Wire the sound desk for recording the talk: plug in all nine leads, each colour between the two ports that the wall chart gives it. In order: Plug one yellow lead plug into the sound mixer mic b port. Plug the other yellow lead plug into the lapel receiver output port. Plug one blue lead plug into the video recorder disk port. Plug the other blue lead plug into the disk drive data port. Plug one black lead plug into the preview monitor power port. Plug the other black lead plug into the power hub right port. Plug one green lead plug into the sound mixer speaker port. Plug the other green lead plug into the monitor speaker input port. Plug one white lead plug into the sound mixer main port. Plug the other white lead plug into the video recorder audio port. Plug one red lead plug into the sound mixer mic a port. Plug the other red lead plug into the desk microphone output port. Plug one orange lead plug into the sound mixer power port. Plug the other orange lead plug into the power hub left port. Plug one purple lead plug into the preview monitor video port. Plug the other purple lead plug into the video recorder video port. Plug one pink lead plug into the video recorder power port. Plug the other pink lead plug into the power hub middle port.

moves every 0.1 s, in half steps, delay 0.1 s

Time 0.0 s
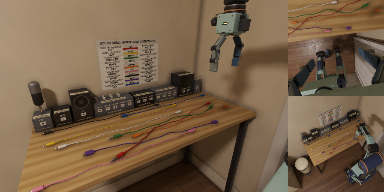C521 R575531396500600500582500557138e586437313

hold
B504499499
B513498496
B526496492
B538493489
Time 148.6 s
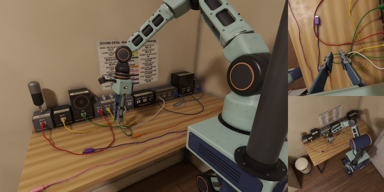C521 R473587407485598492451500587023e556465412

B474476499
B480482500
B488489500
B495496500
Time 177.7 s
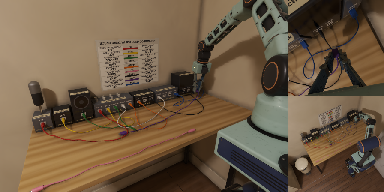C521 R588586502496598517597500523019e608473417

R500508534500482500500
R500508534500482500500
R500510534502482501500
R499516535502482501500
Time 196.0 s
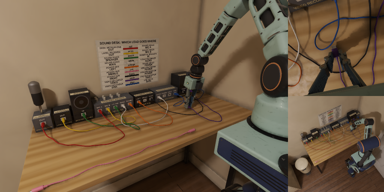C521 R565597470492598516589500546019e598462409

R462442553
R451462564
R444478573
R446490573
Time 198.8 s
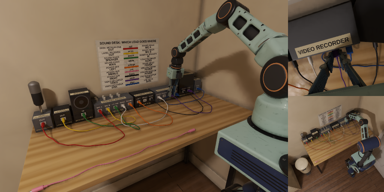C521 R547595503492598515589500546019e588483425

hold
hold
R501504498498500499510
R501500498
R504484495
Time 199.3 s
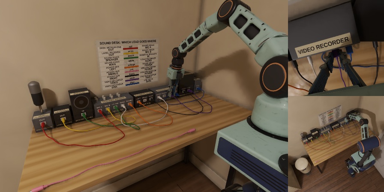C521 R547595503492598516589500546021e588482425

R506462487500502500500
R508450467500510500494
R508454446498520499500
R508472435498530499500
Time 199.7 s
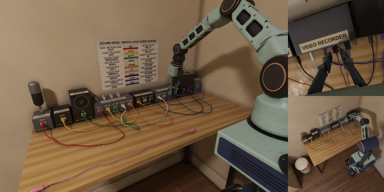C521 R548587498492598516591500541026e589472418

R506492433498536499500
R504500432498536499500
R504500432499536497500
R507500431499536497500
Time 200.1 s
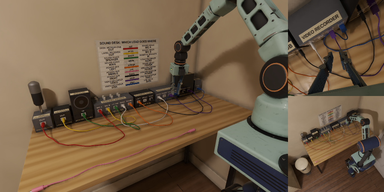C521 R549585483497598517599501516023e584462408

R505502430498536499500
R507502429498536499500
R507502429498536499500
R507502429498536499500e485474460
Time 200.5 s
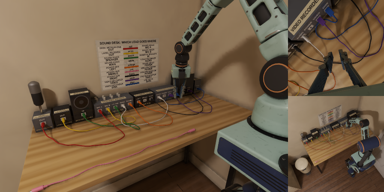C521 R551585467502598517599500488023e579454399

R508502427498536499500e485476460
R508502427498536499500e481478459
R506502427498536499500e481480459
R508502427499536497500e485482462
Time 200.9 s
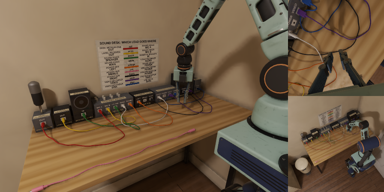C521 R552585451506599516592501461023e575449389

R509502425499536497500
R506504427498536499500
R507504425500536500500
R508502427498536499500
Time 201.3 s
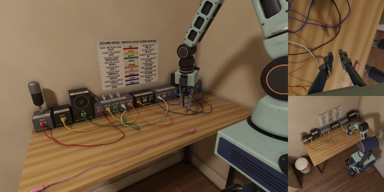C521 R554586435511599514578500437023e573445380

R509502425498536499500
R508504427498536499500
R506504433498534499500
R505502445498528499500
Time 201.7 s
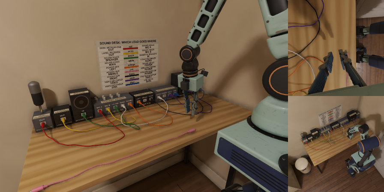C521 R555586419514599510558500419023e572443373

R504502459498520499500
R503502476500512500500
R502500488500506500500
hold
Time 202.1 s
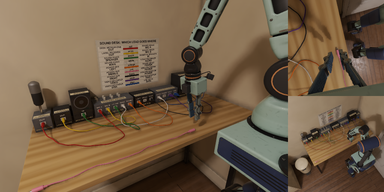C521 R556587411515599508547500412023e572442370

R501500498
hold
hold
R495518496
R487538494
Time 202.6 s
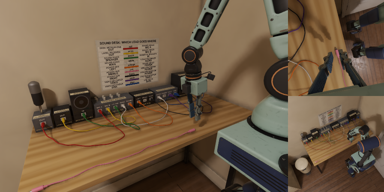C521 R556587411515599508546500411023e571442371

R486554491
R488560492
R493552496500500500500
R496538499
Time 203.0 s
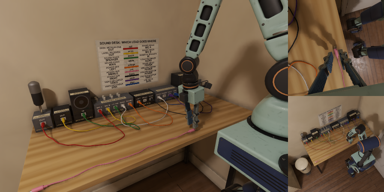C521 R553599409516598508546500411023e560449378

R498528499
R500520500
R500510500
R500508500500500500497
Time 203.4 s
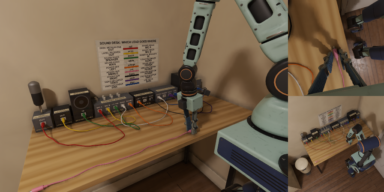C521 R553603409515599508546500411023e556451380

R500508500500500500490
R500508500500500500490
R502508501501500498485
hold
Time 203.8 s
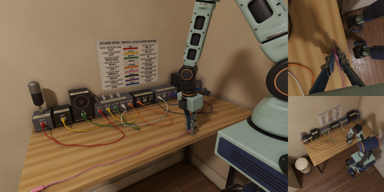C521 R553604409515599508546500411013e556451380

hold
R502506501
hold
hold
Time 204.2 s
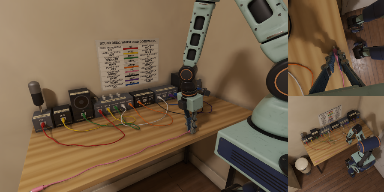C521 R553604409515598508546500411012e556451380

R498490512500492500500
R496470526500484500500
R494450540498476499500
R491442550498470499500
